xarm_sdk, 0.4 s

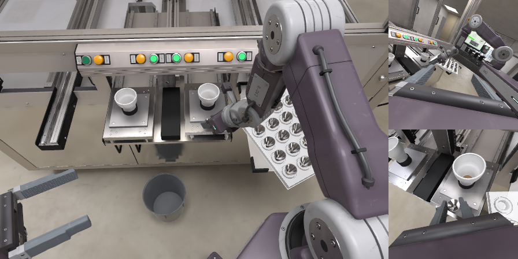R 465 -392 932, 57 -6 -82, -12 -99 0, 34. L 439 38 1165, -30 -94 -14, -93 26 25, 110. Camera 177 -8 1632, 37 -39 -84, -73 -68 0
right.set_servo_cartesian([465.0, -391.5, 932.3, -179.8, -34.9, -6.8])
right.set_gripper_position(263)
left.set_servo_cartesian([439.2, 37.8, 1164.8, 118.4, -73.3, -45.2])
left.set_gripper_position(850)

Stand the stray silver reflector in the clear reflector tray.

right.set_servo_cartesian([459.4, -397.9, 960.7, -179.9, -34.9, -6.7])
right.set_gripper_position(244)
left.set_servo_cartesian([439.3, 37.9, 1164.7, 118.5, -73.3, -45.2])
